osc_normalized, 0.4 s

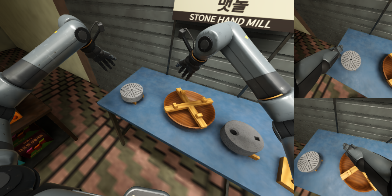R 571 -49 1076, -12 58 -81, 81 -42 -41, 28, tips 57 103 74, 33 142 97, 6 153 102, -22 144 98. L 588 255 1080, -21 -54 -81, -83 -34 44, 29, tips 58 -103 74, 33 -143 96, 6 -153 101, -22 -144 97. Base. Camera 131 12 1375, 70 10 -71, 14 -99 0

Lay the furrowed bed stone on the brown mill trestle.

[0.178, 0.295, -0.117, 0.315, 0.154, -0.303, 0.42, 0.000, 0.000, 0.000, 0.000, 0.000, 0.000, 0.000, 0.000, 0.000, 0.000, 0.000, 0.000, 0.183, 0.039, -0.131, -0.284, 0.195, 0.268, 0.41, 0.000, 0.000, 0.000, 0.000, 0.000, 0.000, 0.000, 0.000, 0.000, 0.000, 0.000, 0.000, 0.000, 0.000, 0.000]
